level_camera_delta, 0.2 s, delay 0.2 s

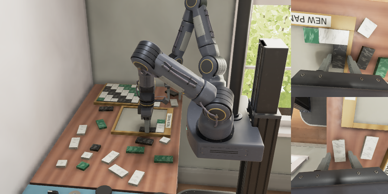R 149 823 1647, 0 100 0, -100 0 -3, 52. L -3 832 1347, 0 100 0, -13 0 -99, 47. Base. Camera 864, -1 44 90, 100 2 0

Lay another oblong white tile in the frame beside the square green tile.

R500500500 L487476469500488500540 B500500500
